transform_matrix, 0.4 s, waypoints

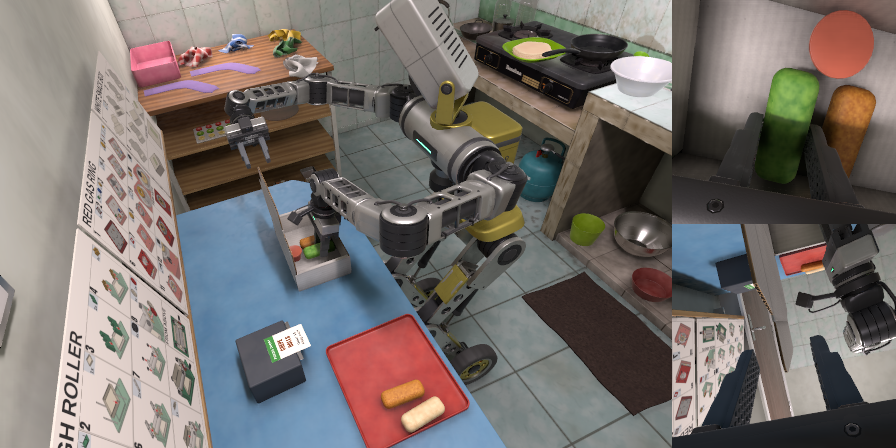R 520 -153 238, 0 94 -35, -100 0 0, 43. L 429 26 35, 17 1 -98, 1 -100 0, 34. Base. Camera 598 783 832, -20 -70 -68, -93 36 -9
right matrix: -0.004 -1.000 -0.001 0.520 -0.346 0.000 0.938 -0.153 -0.938 0.004 -0.346 0.238; gripper: 0.043
left matrix: 0.985 0.006 0.174 0.429 0.005 -1.000 0.006 0.026 0.174 -0.005 -0.985 0.035; gripper: 0.034
base: 0.000 0.000 0.000

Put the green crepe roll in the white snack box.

right matrix: -0.003 -1.000 -0.001 0.520 -0.346 0.000 0.938 -0.153 -0.938 0.004 -0.346 0.239
left matrix: 0.985 0.006 0.175 0.429 0.005 -1.000 0.004 0.027 0.175 -0.003 -0.985 0.023; gripper: 0.049
base: 0.000 0.000 0.001
